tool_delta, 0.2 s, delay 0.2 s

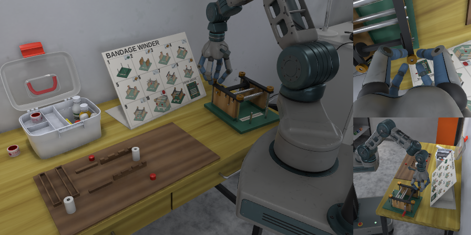R 152 490 1110, 0 100 0, -89 0 46, 38, tips 0 -28 158, 28 0 157, 0 28 157, -28 0 157. Base. Camera 624, 0 52 85, 100 0 0

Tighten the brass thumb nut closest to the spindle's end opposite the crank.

R500500500500500500490t500505500i496500500m500496500r505500500 B500500500
